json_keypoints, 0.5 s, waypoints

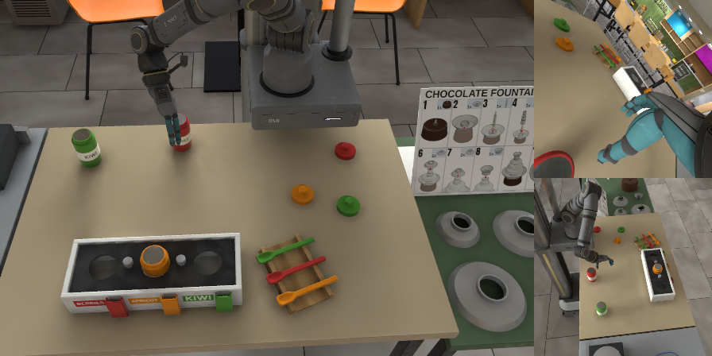R 230 -300 142, 1 -1 -100, 97 25 1, 71, tips 13 -3 105, 18 81 105, 3 81 105. Base. Camera 1083 -151 962, -64 7 -77, 7 100 2
{"arm": {"points": [228.0, -299.3, 261.9, 185.4, -311.6, 141.4, 273.8, -288.8, 142.5], "thumb": [13.1, -2.9, 104.7], "index": [18.1, 80.8, 105.4], "middle": [3.2, 81.3, 105.3]}, "base": [0.0, 0.0, 0.000]}

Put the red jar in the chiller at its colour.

{"arm": {"points": [145.3, -293.2, 241.1, 101.6, -309.2, 121.3, 188.4, -278.7, 120.9], "thumb": [13.2, -2.9, 104.7], "index": [18.1, 80.7, 105.4], "middle": [3.3, 81.5, 105.3]}, "base": [0.2, 0.1, 0.000]}
